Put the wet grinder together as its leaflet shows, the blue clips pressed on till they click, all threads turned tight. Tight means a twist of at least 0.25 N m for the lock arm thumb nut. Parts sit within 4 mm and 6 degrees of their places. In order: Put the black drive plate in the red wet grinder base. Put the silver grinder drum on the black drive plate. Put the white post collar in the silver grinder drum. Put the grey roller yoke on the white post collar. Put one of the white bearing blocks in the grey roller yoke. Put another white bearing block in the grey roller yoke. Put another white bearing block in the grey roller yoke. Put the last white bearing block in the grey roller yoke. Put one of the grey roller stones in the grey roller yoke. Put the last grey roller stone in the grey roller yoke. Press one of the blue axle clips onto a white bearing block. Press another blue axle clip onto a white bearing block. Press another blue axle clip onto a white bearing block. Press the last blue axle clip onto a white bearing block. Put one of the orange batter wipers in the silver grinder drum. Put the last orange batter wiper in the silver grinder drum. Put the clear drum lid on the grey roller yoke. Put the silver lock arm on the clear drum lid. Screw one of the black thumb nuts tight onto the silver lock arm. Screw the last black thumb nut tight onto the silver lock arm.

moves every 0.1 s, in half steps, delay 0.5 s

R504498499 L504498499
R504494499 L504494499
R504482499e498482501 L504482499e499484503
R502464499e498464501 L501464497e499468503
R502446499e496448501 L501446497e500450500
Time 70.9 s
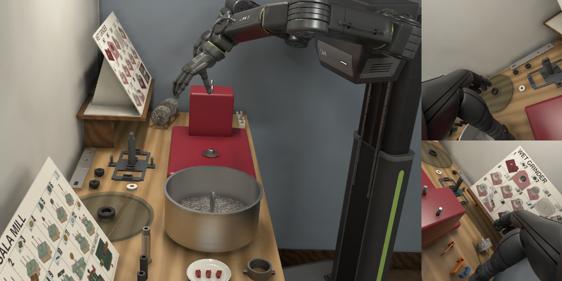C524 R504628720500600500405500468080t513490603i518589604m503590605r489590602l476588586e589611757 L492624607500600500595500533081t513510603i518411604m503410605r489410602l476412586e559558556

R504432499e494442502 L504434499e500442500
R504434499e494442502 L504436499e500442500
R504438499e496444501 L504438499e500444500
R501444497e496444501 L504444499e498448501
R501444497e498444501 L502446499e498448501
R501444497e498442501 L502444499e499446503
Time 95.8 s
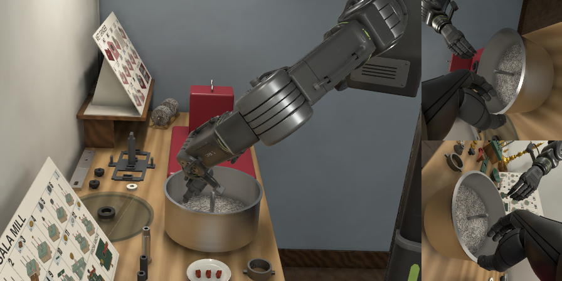C524 R524659580463591520453500412034t513516605i517562605m504563605r490563602l477565592e605613640 L494659525463591520453500412034t513484605i518437605m503437605r490437602l477435592e526573445

R501522504 L502520506
R504544505t500503500i500498500m500497500r500497500l500498500 L506542506498502501500t500496500i500502500m500503500r500503500l500503500
R506566505498502501500t500505500i500496500m500495500r500495500l500495500 L508566504t500494500i500504500m500505500r500505500l500505500
R505578503t500505500m500495500r500495500 L505578503t500494500i500504500r500505500l500505500
R504580501t500505500i500496500m500495500r500495500l500495500 L504580501t500495500i500504500m500505500r500505500l500505500
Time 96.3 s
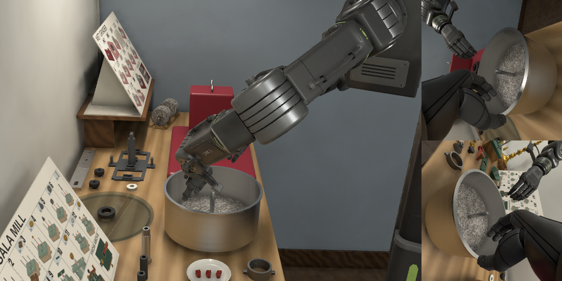C524 R524659579463591520453501412034t513516605i517562605m504563605r490563602l477565592e605613640 L495659524463591520453500412034t513484605i518437605m503437605r490437602l477435592e526574445

R504576501t500504500i500496500m500495500r500495500l500495500 L504576501i500504500m500504500r500505500l500505500
R504562501t500504500i500496500 L504560501i500504500
R503544501t500503499i500499500m500499500 L504544501t500494498r500502500
R502524499t501511497i500495499m500497499 L502524499t499499500m500501500
Rt500501500i501500500m500499500
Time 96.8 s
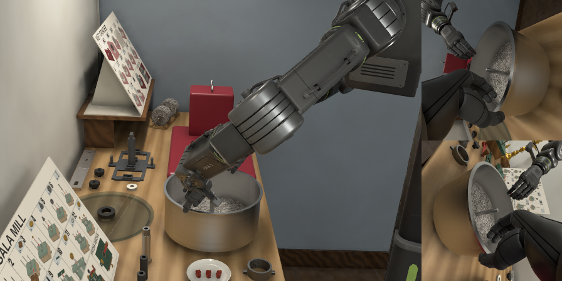C524 R524673579463591520452500412023t513522605i517558605m504557605r490557602l477559592e607616637 L495673525463591520452500412022t513477605i518442605m503443605r490443602l477441592e526582449

Rt500507498i500496499m500498499
Rt499496502i500500501m500499501r500497500l500497500 Lt500498500i500502500m500502500r500503500l500503500
Rt499501501i500497501m500496500r500495500l500494500 Lt500494500i500504500m500505500r500505500l500505500
Rr500494500 Li500504500r500505500l500505500
Rt500504500i500495500m500495500r500494500l501494500 Lt500495500i500504500m500505500r500505500l500505500
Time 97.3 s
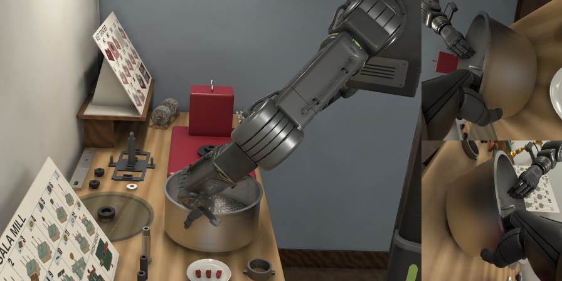C524 R524680580463591520452500412012t513529603i518553605m504553605r490554602l477556592e607617635 L495680525463591520452500412017t512475605i518446605m503446605r490446602l477444592e528589452

Rt500504500i500494500m500495500r500494500l501494500 Lt500495500i500504500m500505500r500505500l500505500
Rt500504500i500494500m500495500r500494500l500494500 Lt500495500i500504500m500505500r500506500l500505500
Rt500501500i500494500m500495500r500499499 Lt500497500i500505500m500505500r500506500l500505500
Rt501507498i500496498m500499499r500497499l500498499 Lt500500499i500505500m500505500r500500499l501501500
R503500503t503520491i499490495m500496497r501495498l501497499 Li500505500m500500499
Rt504531483i499485491m500493495r501495498 Lt502483494i500505498m500503498r501504498l501502499
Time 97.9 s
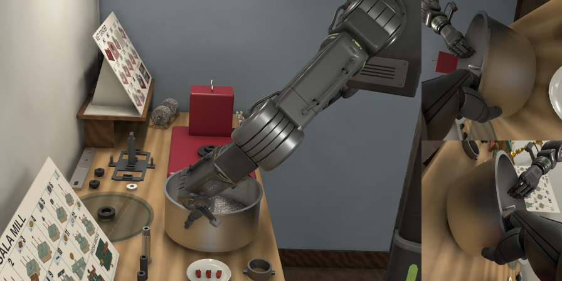C524 R524680579463591520452500412004t512531604i518548606m504547605r489547603l477548592e607617635 L495681525463591520452500412005t513469605i518451605m503452605r490452602l476451592e528589452

Rt505532481i499484491m500492495r501494497 Lt503470487i499511494m501506496r501504499
Rt504531482i499484492m501491496r501493497l501496499 Lt505463479i498516490m501510494r501505498
Rr501494497 Lt505465480r501506497
Ll500503499
Lt504466480
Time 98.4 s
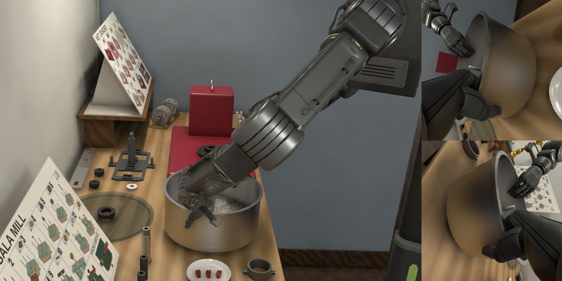C524 R524681579463591520453500412000t513533604i517544605m503545605r489546603l476546592e606617635 L495680525463591520452500412002t512469605i518455606m503455606r489453602l477453592e528589452

Li497516492m499510495
hold
hold
R510500512 L495498491
R515496521 L490494482
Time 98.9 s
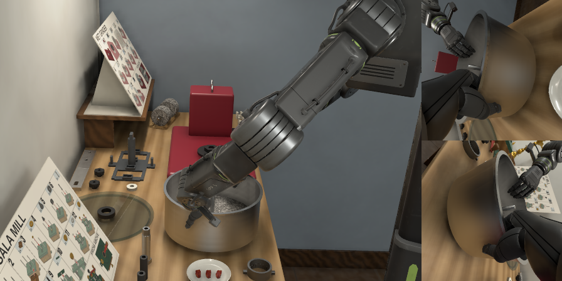C524 R524680580463591520453500412000t513534604i519544605m504544605r490545602l477546592e606617635 L495681525463591520452499412000t513466605i519456605m505456605r490454602l477453592e528589452

R515486522m500491495l502495498 L490484480
R513474521i497482491m500491495r500494497l501495498 L490470482t505468481i499519490m503513493l502505499e497476484
R510458518 L493456483t505469481i499520491m503513494r501507497l502505499e494464481
R509444516 L493440485e493454477
R511428513 L496424487
